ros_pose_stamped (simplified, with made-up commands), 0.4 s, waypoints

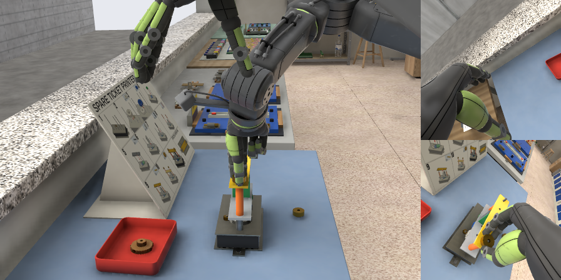R 504 -212 152, 0 0 -100, 2 -100 0, 16, tips 14 30 124, 24 60 126, 5 62 125, -10 43 56, -22 42 51. L 551 68 409, 0 0 -100, -100 0 0, 96, tips 15 12 123, 21 -106 124, 4 -106 125, -13 -107 122, -28 -104 102. Base. Camera 503 619 513, 6 -94 -33, -100 -5 -3
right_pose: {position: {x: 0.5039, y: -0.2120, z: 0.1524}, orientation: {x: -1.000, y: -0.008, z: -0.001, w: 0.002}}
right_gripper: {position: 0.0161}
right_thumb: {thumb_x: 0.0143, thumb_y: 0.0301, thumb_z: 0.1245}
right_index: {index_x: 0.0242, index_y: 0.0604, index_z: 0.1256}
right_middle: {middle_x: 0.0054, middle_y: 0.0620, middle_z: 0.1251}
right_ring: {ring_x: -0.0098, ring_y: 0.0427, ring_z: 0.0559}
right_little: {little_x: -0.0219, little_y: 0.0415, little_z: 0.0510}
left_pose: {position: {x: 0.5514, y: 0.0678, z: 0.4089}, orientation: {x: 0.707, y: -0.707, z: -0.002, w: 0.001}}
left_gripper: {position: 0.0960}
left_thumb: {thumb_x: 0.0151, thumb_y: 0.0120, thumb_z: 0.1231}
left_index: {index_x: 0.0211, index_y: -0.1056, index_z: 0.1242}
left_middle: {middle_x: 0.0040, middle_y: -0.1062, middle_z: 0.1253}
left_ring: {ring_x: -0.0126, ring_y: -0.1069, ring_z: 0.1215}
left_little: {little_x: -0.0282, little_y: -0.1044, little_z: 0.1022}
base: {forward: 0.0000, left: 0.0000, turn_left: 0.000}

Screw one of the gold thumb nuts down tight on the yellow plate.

right_pose: {position: {x: 0.5033, y: -0.2124, z: 0.1523}, orientation: {x: -0.932, y: 0.362, z: -0.001, w: 0.001}}
right_gripper: {position: 0.0016}
right_thumb: {thumb_x: 0.0179, thumb_y: 0.0510, thumb_z: 0.1175}
right_index: {index_x: 0.0216, index_y: 0.0480, index_z: 0.1210}
right_middle: {middle_x: 0.0054, middle_y: 0.0547, middle_z: 0.1222}
right_ring: {ring_x: -0.0099, ring_y: 0.0425, ring_z: 0.0558}
right_little: {little_x: -0.0215, little_y: 0.0415, little_z: 0.0511}
left_pose: {position: {x: 0.5513, y: 0.0674, z: 0.4096}, orientation: {x: 0.707, y: -0.707, z: -0.001, w: 0.001}}
base: {forward: -0.0001, left: 0.0000, turn_left: 0.000}
